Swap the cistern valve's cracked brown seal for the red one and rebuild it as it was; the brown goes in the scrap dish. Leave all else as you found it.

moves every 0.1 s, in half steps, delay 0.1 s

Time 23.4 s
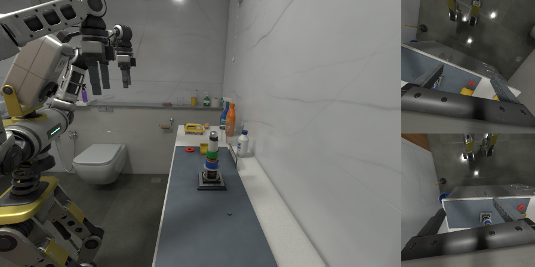C520 R432520396500600500476500597110e386500352 L421527477500600500476500597110e359499501

hold
R500494500 L500494500
R500482500e500482500 L500482500e500482500
R500466500e500464500 L500464500e500464500
R500452500e500454502 L500452500e500456498
R500448500e499454506 L500448500e503458497
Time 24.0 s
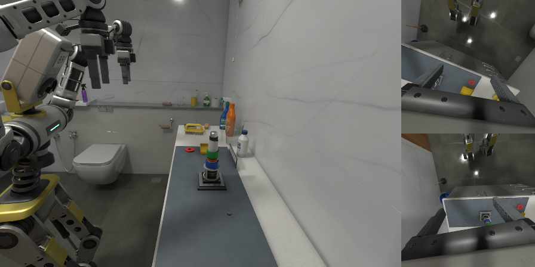C520 R432512395500600500476500597110e386494353 L421518477500600500476500597110e359493500

R500452500e499456504 L500454500e502458499
R500462500e501460496 L500462500e500458502
R500476500e500464490 L500476500e497460505
L500490500
R500498500
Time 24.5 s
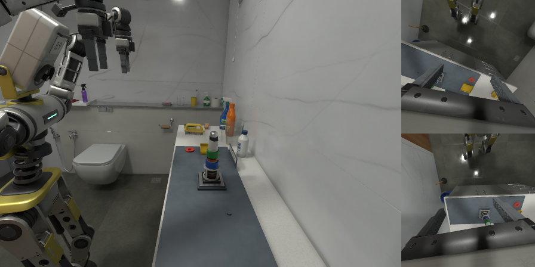C520 R432505396500600500476500597110e386484352 L421511477500600500476500597110e359483501

hold
hold
hold
B502500499
B510500495
B523500489
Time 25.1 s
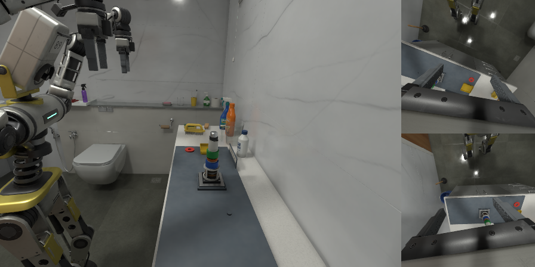C520 R432505395500600500477500597110e387484352 L421511477500600500477500597110e360484501

B538499483
B549499477
B557499473
L502500499 B562499471
B563498471
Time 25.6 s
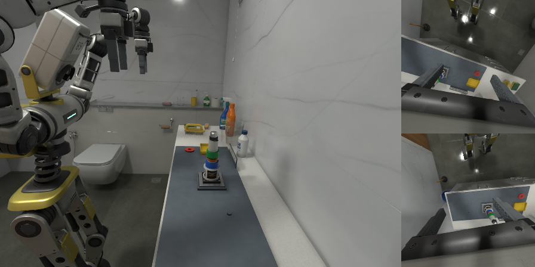C520 R456505392500600500485500599110e406484353 L452511474500600500485500599110e393484504

B560498472
B555498474
B546499478
B535500484
B521500490
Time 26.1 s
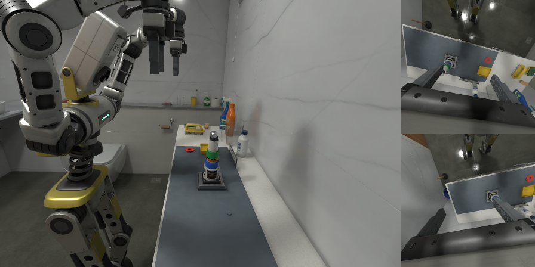C520 R479505387500600500494500600110e426484352 L482511469500600500494500600110e427484503

hold
L494498500
hold
hold
hold
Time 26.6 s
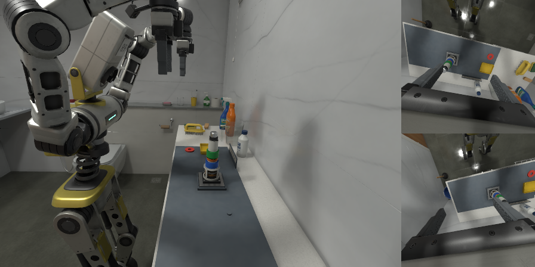C520 R480504386500600500495500600110e427484352 L485511468500600500495500600110e429484503

hold
hold
hold
hold
R502502500500502500460 L500502500500498500500
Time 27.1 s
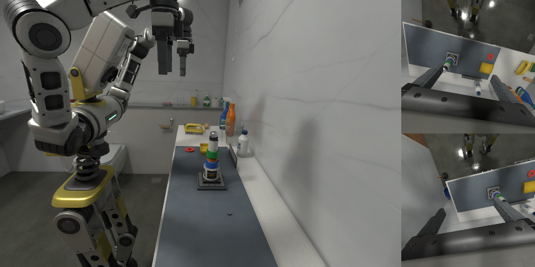C520 R481505386500600500495500600110e428484352 L485511468500600500495500600110e429484503

R504506507500510500460e508502500 L500514502499492504500e508506508
R511514515500518500460e516506500 L501528504500482508500e518512519
R519522523500528500486e522508501 L504542507499474512500e528520528
R522526528500534500500e526506504 L504550507499468514500e531524534
R521526530500536500500e527506509 L502552507496466516500e529526534
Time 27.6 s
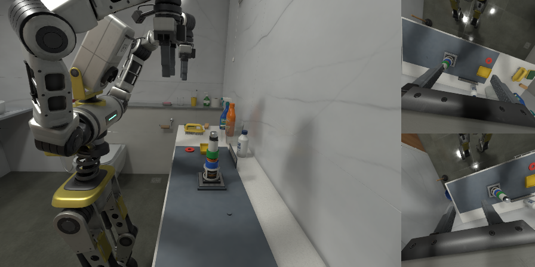C520 R484509391500600500514500599060e432486353 L486520469492600498477500597110e434488509

R521526530500538500500e527508509 L500552506494464515500e521522530
R523526531500538500500e526508511 L503554505494464515500e521526532
R524528529500538500500e526508511 L503554505492466515500e519526532
R523528531500538500500e527510509 L505552505493466513500
R521526530500536500500e526510511 L503552505493466513500
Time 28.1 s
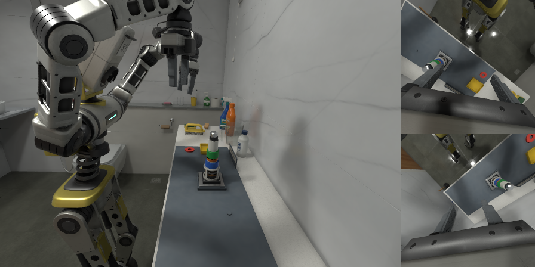C520 R490515398500600500545500590060e439488356 L487533471482598489449500586110e438494517

R521526530500536498500 L503552503491466512500e514530536
R522526528500538498500 L505552503489466512500e514538543
R521526530500538500500 L507552506489464512500e510536542
R521526530502538500500e522506520 L505552503489464512500e508538543
R522528528500536500500e527512517 L505552503487466509500e505542547
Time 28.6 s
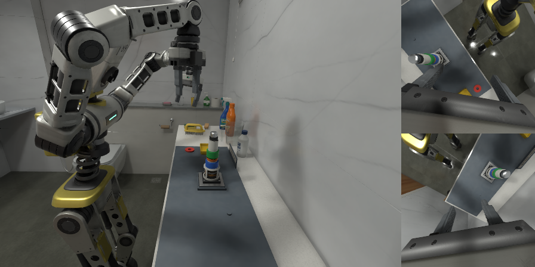C520 R495522406500600500572500569060e444489361 L488547472477594474424500565110e441503528

R524528529500536500500 L508552502488466507500e502546548
R523526531500538500500 L507552504486466507500
R521526530500538500500 L507552504486466507500
R521526530500536498500 L509552504486466507500e492544541
R522526528500536498500e519510523 L510550502486466505500e490546541
